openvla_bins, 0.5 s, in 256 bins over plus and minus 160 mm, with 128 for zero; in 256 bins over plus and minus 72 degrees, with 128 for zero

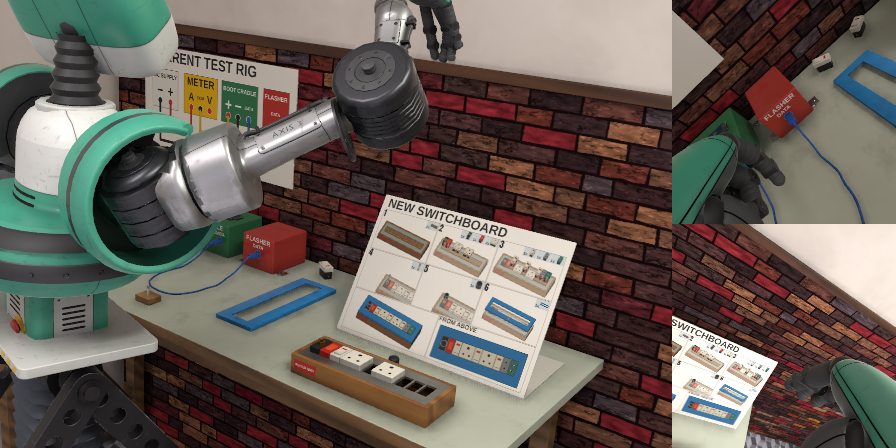R 112 -258 1266, -6 95 31, 80 -14 59, 96, tips 15 -12 123, 21 106 124, 4 106 125, -13 107 122, -28 104 102. L -357 -14 1811, -6 95 31, -69 18 -70, 44, tips 15 -6 124, 15 -87 125, 7 -43 74, -10 -40 67, -21 -39 60. Base. Camera 744, 6 -95 -31

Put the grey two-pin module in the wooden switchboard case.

128 128 128 128 128 128 255 128 128 128 128 128 128 128 128 128 128 128 128 128 128 128 61 107 187 128 131 129 117 128 128 128 128 128 128 128 128 128 128 128 128 128 128 128 128 128 128
